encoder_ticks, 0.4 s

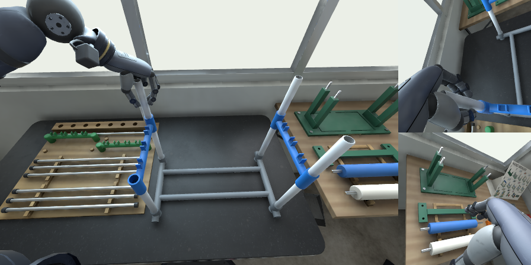R joints 98 97 -67 130 -103 96 -124, 381 -439 343, 0 0 -100, 88 -48 0, 96, tips 15 -12 123, 21 106 124, 4 106 125, -13 107 122, -28 104 102. L joints 103 61 -82 114 101 -72 2, 476 193 326, -2 6 -100, -61 79 6, 19, tips 15 -28 125, 24 -61 125, 6 -62 125, -10 -42 56, -22 -42 51. Torso joints 641. Base. Head 6 49. Camera 129 8 610, 66 6 -75, 10 -100 0
3168,3154,1282,3523,876,3137,642,96,15,-12,123,21,106,124,4,106,125,-13,107,122,-28,104,102,3217,2746,1117,3345,3200,1233,2075,19,15,-28,125,24,-61,125,6,-62,125,-10,-42,56,-22,-42,51,641,0,0,2048,2112,2603

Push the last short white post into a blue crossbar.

3167,3151,1282,3523,875,3138,644,96,15,-12,123,21,106,124,4,106,125,-13,107,122,-28,104,102,3292,2695,1138,3204,3246,1143,2054,38,15,-20,125,24,-73,125,6,-73,126,-10,-40,62,-21,-39,56,641,0,0,2048,2113,2602
